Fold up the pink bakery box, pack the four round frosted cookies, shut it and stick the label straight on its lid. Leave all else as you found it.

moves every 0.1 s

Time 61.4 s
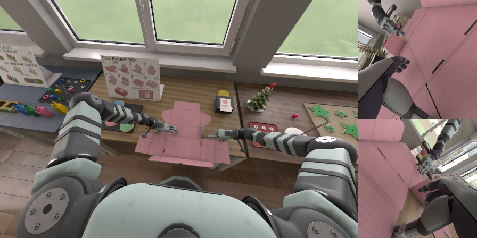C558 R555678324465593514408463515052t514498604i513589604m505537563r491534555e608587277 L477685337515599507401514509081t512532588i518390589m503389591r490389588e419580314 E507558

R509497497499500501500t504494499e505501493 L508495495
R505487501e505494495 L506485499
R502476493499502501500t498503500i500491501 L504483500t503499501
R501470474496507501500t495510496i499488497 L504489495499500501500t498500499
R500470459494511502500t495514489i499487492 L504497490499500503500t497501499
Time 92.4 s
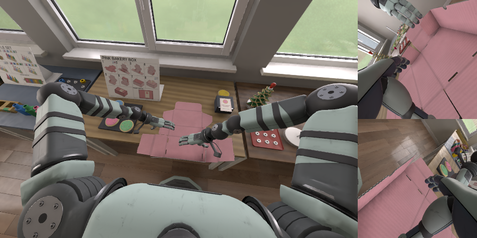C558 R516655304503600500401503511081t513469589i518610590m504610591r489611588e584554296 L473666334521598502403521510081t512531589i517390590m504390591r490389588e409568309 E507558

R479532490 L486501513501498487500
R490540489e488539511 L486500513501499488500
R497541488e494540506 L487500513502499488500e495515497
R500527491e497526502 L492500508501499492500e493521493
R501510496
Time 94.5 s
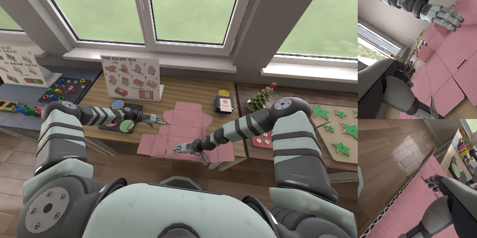C558 R508674299503600500401503511081t513469589i518610590m504610591r489611588e578572301 L465667342544590506410544507064t514513602i512410603m505462566r492465562e402581304 E507558

Lt499497501i500502501
Lr500501496
Lr500500498
hold
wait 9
R501501499 L501500499t500497501i500502501
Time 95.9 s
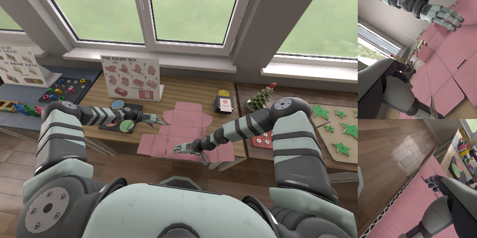C558 R508674299503600500401503511081t513469589i518610590m504610591r489611588e578572301 L465667342544590506410544507061t513511603i513411604m506464563r492466555e402581304 E507558

R500510498 L501506499t500492501i500509500
R498519497501500500500 L501514499t500489498i500512496
R498523497503500500500 L500518500t499488492i500512491
R500523498504500499500 L500517500t499489488i500510488
R501519498504500499500 L501513499t500490489i500504494
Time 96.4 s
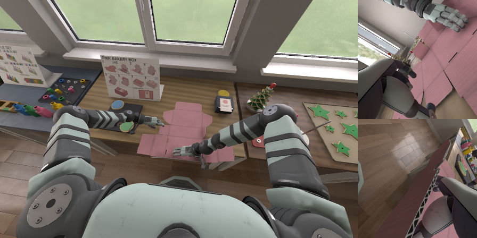C558 R507685298504600504401503511081t513469589i518610590m504610590r489611588e575580301 L465675342544590506410544507035t512494595i513429594m506464563r492466555e405587305 E507558

R501513498504500500500 L501510499t500496494i500504495
R501508498m500500501 L502511499t500498498i500500499
L504514499t500496501i501506499m500500498r500500499
L508512499t500501499i500500499m500500499r499500500
L512508498t500499500i500501500
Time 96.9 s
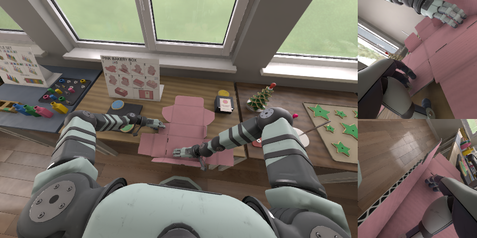C558 R507687298503600507401502512081t513469589i518610590m504612590r489611588e575584301 L468681342544590506410544508029t513489592i513433592m506464562r491466555e408594305 E507558

R501501500 L515504497t500500498i500499499m500500501r500500501
R501499501m499498502 L516501497
R501489503497500499500 L510500498t500500499
R502479508494500499500 L504499499
R502480516494501500500e503481501
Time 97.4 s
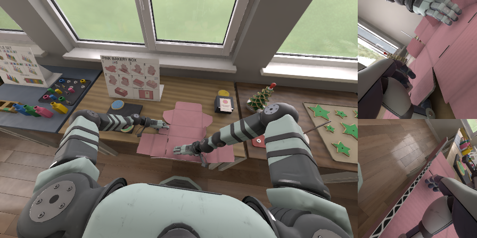C558 R507682300503600502401503511081t513469589i518610590m503610591r489611588e575579301 L473682342544590506410544507029t513489590i513432591m506464562r492466556e411595306 E507558

R503488524e503489500
R504494528499500500500m500501499
R504498528
R503508522
R502517515
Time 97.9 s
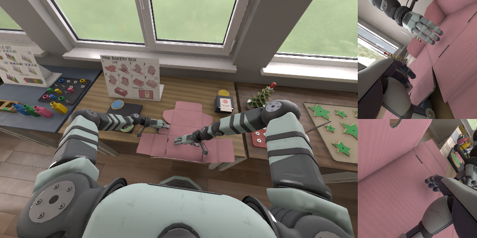C558 R509682314503600500401503512081t513469589i518610590m503611591r489611588e574576302 L473682342544590506410544507029t513489590i513432591m506464562r492466556e411594306 E507558

R501519507
R501516501
R502511498m500498502
Lt500499500
Ri500499501m500496504
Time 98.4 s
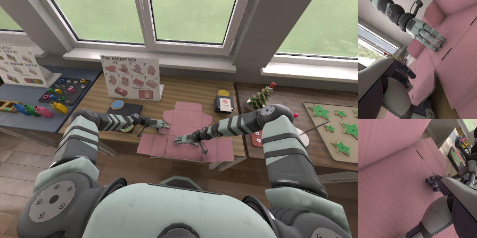C558 R508686316500600501401500512081t513468589i518611589m504613588r489611588e573581303 L473682342544590506410544508029t512489591i513432591m506464562r492466556e410595307 E507558

Rm499496505 Lt501499500
Rm499495505
Ri500499502m499495506
Rm499494506
L501499499
Ri499498501m499493506
Rt500501501
Rm499493506
Rm498492506 Lt500500499
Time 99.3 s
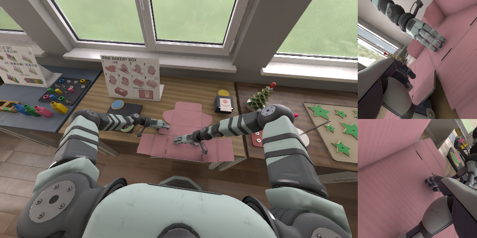C558 R508685316499600501401499511081t513468589i518610590m504613589r489611588e574581302 L473682342544590506410544508028t513489591i513432591m506464562r492466556e411594307 E507558

L502493500500500499500
L505483501500500498500
Ri500499500m498491507 L510477500500500496500
L515477499500500495500
L519480498500500496500
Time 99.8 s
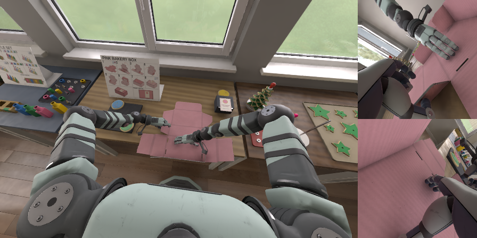C558 R508685316499600501401499511081t513469589i517610590m503612590r489611588e574581302 L476675342548588506412547508028t513489590i513432591m506464562r492466556e409590308 E507558

Rm499490507 L522485497
L525490497
L527494497
Ri500501500 L527499496
Rm498489507 L527505496e514509504
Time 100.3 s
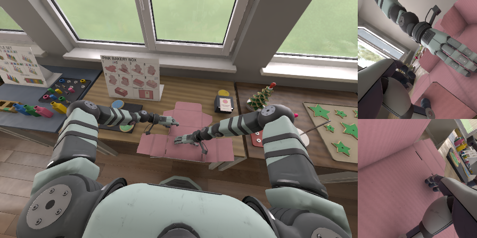C558 R508685316498600501401498511081t513469589i518609590m504612590r489611588e574581302 L489669341550586506414550508028t513489590i513432591m506464562r492466556e414587311 E507558

L524512496500500502500
Rt500501501 L521517497501500505500t501500500
Rm498488507 L518521498501500507500
L514523498501500509500t501501500
L509519498501500508500
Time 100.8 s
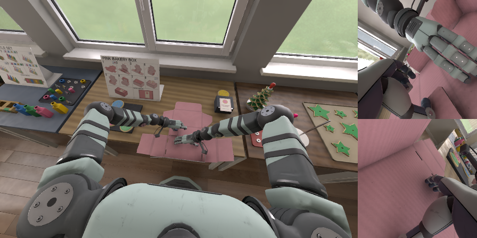C558 R508686316498600501401498511081t513469589i518610590m504612590r489611588e573581302 L502679339541591506409541508028t513489590i513432591m506464562r492466556e424591314 E507558

L504509499
Rm498487507 L495494500500500503500
L485479502500500506500
R503509498 L476472504501500509500t499500500
Rm498487507 L470477503501500513500
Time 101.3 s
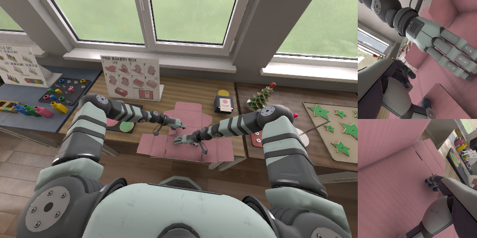C558 R508686316498600501401498511081t513469589i518610590m503612590r489611588e573581302 L498675340532594507406532509029t514489591i513432591m506464562r492466556e423581315 E507558

L468485503501500515500
Rm498486507 L469491504501500515500
L474489504501500514500e498473498
L482480502501500513500e500469497
Rt499501502 L490479501501500509500
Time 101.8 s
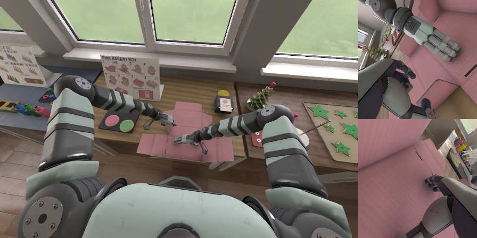C558 R508686316498600501401498511081t513469589i518610590m503612590r489611588e574581302 L481666342504599510400503509028t513489590i513432591m506464562r492466556e421562314 E507558

L496488500
Rm498486508
Ri501500499m499485508
hold
Rt499501501
hold
Rt499501500i499500500 L501501500
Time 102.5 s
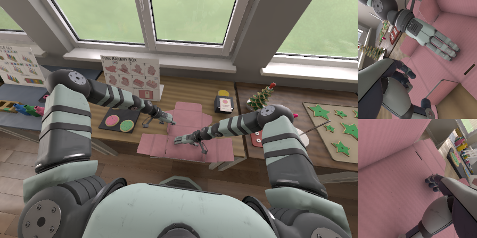C558 R508686316499600501401499511081t513469589i518610589m503612590r489611588e573581302 L480663342501599510400500509028t513489590i513432591m506464562r492466556e421559314 E507558

Ri499500501m498484508
hold
hold
L497498479499496498500t500502500i500498500
L494496459498493495500t500505504i499495504
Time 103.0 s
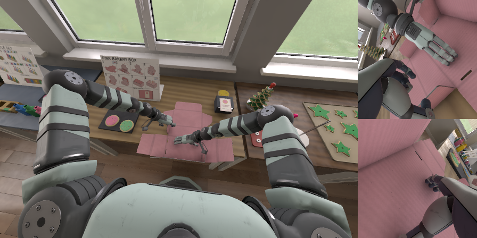C558 R508686316498600501401498511081t513469588i517610590m503611590r489611588e573581302 L479663335503600509400502505030t513490591i513431591m506464562r492466556e419559313 E507558

L493495451497492494500t500509508i500494507
L493496451497492494500t500511511i500490511
L494496451497492494500t500511510i500490510e469507484
Rm499484509 L494495451497492494500t501510506i500489506
Rt500502502 L494495451497492494500t501508502i501492501
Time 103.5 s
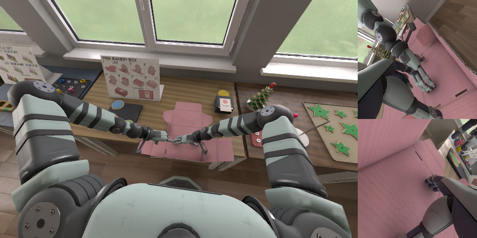C558 R508686317498600501401498511081t512469588i517610590m503611590r489611588e574581302 L476660309513599505401513489055t513506604i512414605m506464562r492466556e402560305 E507558

L495498453497492494500t500505499
L495508460498493495500t499503499i500498499
L496518469498495496500
L498524483499497498500
Rm499484508 L499524495500500500500
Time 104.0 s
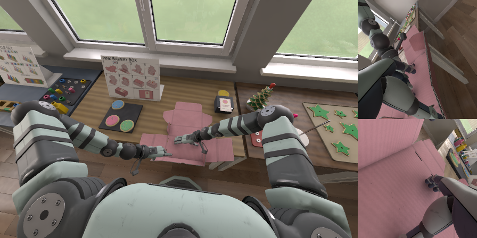C558 R508686317498600501401498511081t513469589i517610590m503611591r489611588e574582303 L475667293519598504404519479061t512511603i513411603m506464562r492466556e394573299 E507558

L500515501500508502500
L501504503499515503500
L501499505499517504500
L501498506500517505500
L502498507500518506500e521482514
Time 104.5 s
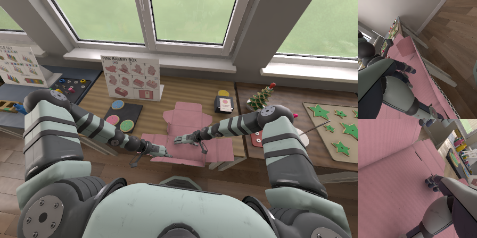C558 R508686317498600501401498511081t513469589i517610590m504611591r489611588e574581303 L475669295513599499401513506061t512511603i513411603m506464562r492466556e402569306 E507558

L504498507500518505500
L508498507501517505500
L511498506501517505500
Rm498484507 L516498505501518505500
L519498504502517504500
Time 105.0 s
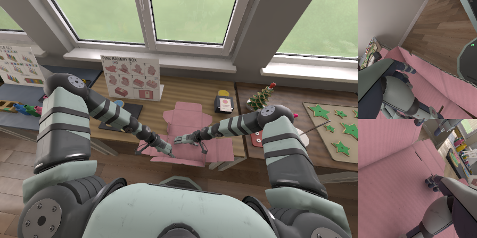C558 R508685317498600501401498511081t513469589i517610590m504611591r489611588e574581302 L481668298503600498408504539061t512511603i513411603m506464562r492466556e418561313 E507558

L513498503501510502500
L504499501500503501500
hold
hold
hold
hold
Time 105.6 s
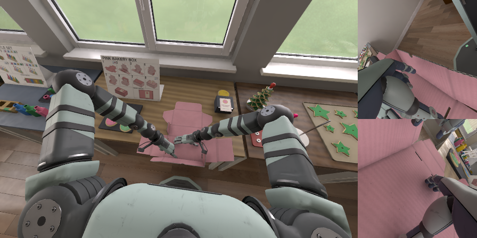C558 R508685317498600501401498511081t513469589i517610590m503610590r489611588e573581302 L483667298502600499410502544061t512511603i513411603m506464562r492466556e423560315 E507558

hold
L499500501
hold
L500500500
hold
Rm498485508
hold
hold
hold
hold
hold
hold
hold
hold
hold
Rm499485508
hold
hold
hold
hold
hold
hold
Rm499484508
hold
hold
hold
hold
Rm498484508
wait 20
Rm499484509
hold
Rt500501502
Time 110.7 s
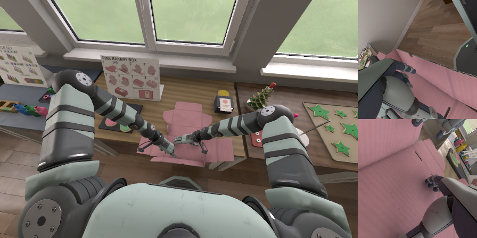C558 R508685317498600501401498511081t513469589i517610590m504611591r489611588e574581303 L482667299502600499410502544061t512511603i513411603m506464562r492466556e423560315 E507558

hold
L499496498500499500500
Rt500501501m498484508 L495482492500497499500
L491474485500493498500
L490482481499488496500
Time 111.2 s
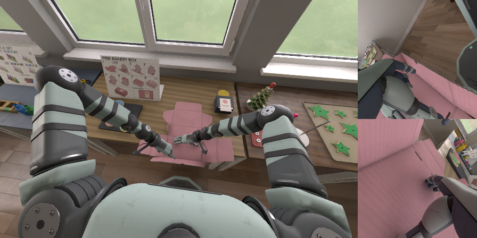C558 R508685317498600501401498511081t513469590i517610590m503611591r489611588e573581303 L480660294504600499407504537061t512511603i513411603m506464562r492466556e418555312 E507558

L490494481499485495500
Rm499484507 L491499482499484495500
L491501482499484496500
L491504481499484496500
Rt500501500 L492511483499486496500
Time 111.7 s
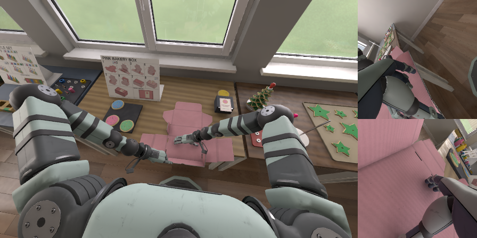C558 R508685317498600501401498511081t513469589i517610590m503611591r489611588e574581303 L475661284512599500401512508061t512511603i513411603m506464562r492466556e401562304 E507558

L494528490499491497500
L498536500500498499500
L500520514500507502500
L501501524501514504500e522481515
L502495525501517505500e522475514
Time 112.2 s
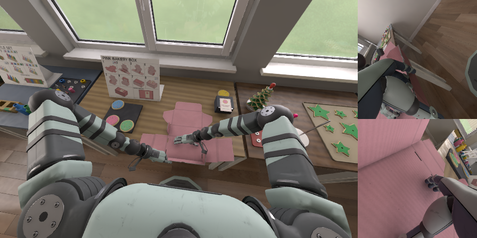C558 R508686317498600501401498511081t513469588i517610590m504610591r489611588e574582303 L474670289511599499402511516061t513511603i513411603m506464562r492466556e403570307 E507558

Rm498486507 L503496521501517505500
L504497515501517505500
L506498510501517505500
L511498507502517505500m499500500
L516498505502517504500
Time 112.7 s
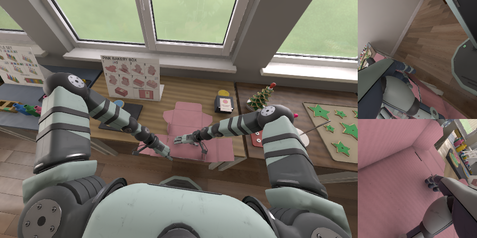C558 R508685317498600501401498511081t513469588i517610590m503610591r489611588e574581302 L478668296502600500411502546063t514513602i513411603m505464562r492466556e418561313 E507558

L522497503502517503500t498497501
Rm498487507 L523498501502514503500
Rt501501502 L516499500501508502500t498496501
Lt499496501m501500500
hold
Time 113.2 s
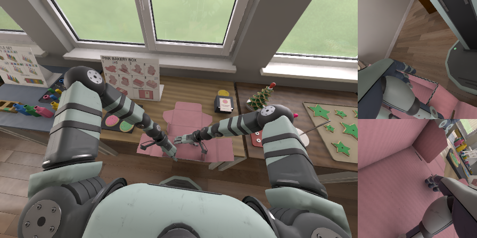C558 R508685317498600501401498511081t513469589i517610590m503611591r489611588e573581303 L484668296498600501420498560060t513510603i513411603m505464562r492466556e431558317 E507558

Rt501501501
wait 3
Rt501501500m498487507 Lt498500500
hold
L503499500t498500499
L513499501499500498500
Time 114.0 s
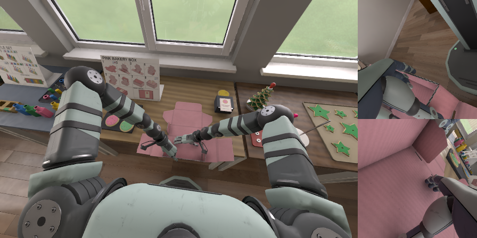C558 R508685317498600501401498511081t513469588i517610590m503610591r489611588e574581302 L486668296499600501420498560060t512510603i513411603m506464562r492466556e431558317 E507558

L523500501498499497500
Rt502501501 L527500499498496497500t498498500
L525500495498492498500t499497500
L521501493498488498500t499496501
L516501492499485497500t500496501
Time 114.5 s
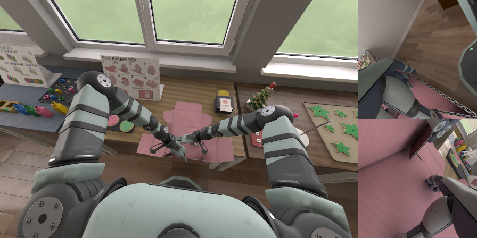C558 R508685317498600501401498511081t514469588i517610590m503610591r489611588e573581302 L498668294504600498412505548059t512509602i513412604m506464562r492466556e435563318 E507558

Rt502500501 L512501493499484497500t500496501
L508501493499486498500
L504501496499492499500
Rm498488507
L501500500t503498500
Li499499499
Lt505498500
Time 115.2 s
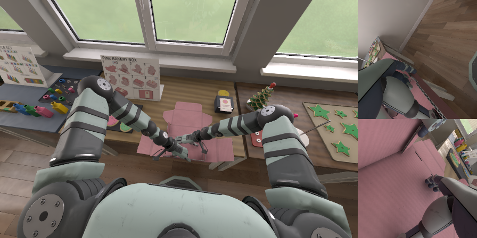C558 R508685317498600501401498511081t514469589i517610590m503611591r489611588e574581302 L501668292507600497406507533057t510508602i514413604m506464562r492466556e433567318 E507558

Li499500500
Rt501501501 Li498501500
Rt500501500 Lt505499501i498503501
Lt506499501i498504501
Lt506498501i498504501
Li498504501
Rt501500501 Lt507497501i498504501
Rt502500501 Li498505501
